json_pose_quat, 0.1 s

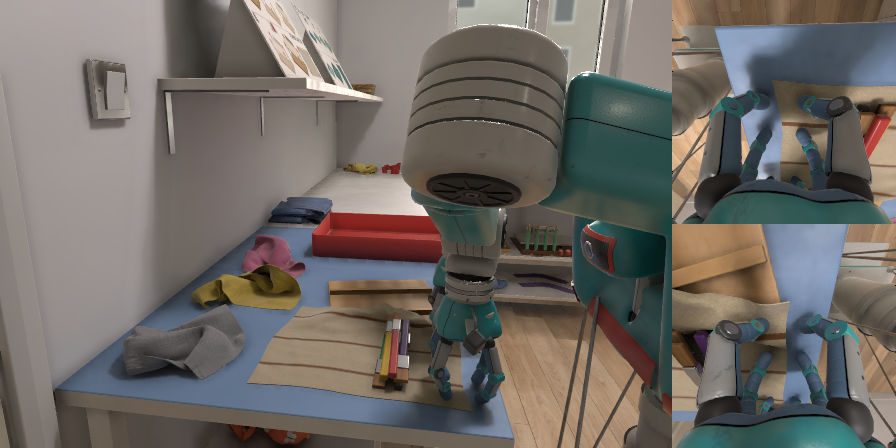R 327 -65 15, -1 1 -100, -71 70 1, 46, tips 0 -30 124, 30 0 123, 0 30 123, -30 0 123. L 330 89 13, 0 0 -100, 71 70 0, 45, tips 0 29 123, 29 0 123, 0 -29 123, -30 0 123. Base. Camera 398 663 371, 17 -95 -24, -98 -18 0
{"right": {"position": [0.327, -0.065, 0.015], "rotation": [0.001, 0.385, -0.923, -0.007], "gripper": 0.046, "thumb": [0.000, -0.030, 0.124], "index": [0.030, 0.000, 0.123], "middle": [0.000, 0.030, 0.123], "ring": [-0.030, 0.000, 0.123]}, "left": {"position": [0.330, 0.089, 0.013], "rotation": [0.000, -0.385, -0.923, 0.001], "gripper": 0.045, "thumb": [0.000, 0.029, 0.123], "index": [0.029, 0.000, 0.123], "middle": [0.000, -0.029, 0.123], "ring": [-0.030, 0.000, 0.123]}, "base": [0.000, 0.000, 0.000]}

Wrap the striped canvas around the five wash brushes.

{"right": {"position": [0.327, -0.063, 0.011], "rotation": [0.001, 0.385, -0.923, -0.009], "gripper": 0.047, "thumb": [0.000, -0.030, 0.123]}, "left": {"position": [0.330, 0.090, 0.012], "rotation": [0.001, -0.381, -0.925, 0.001], "gripper": 0.046, "thumb": [0.000, 0.030, 0.123], "ring": [-0.029, 0.000, 0.123]}}
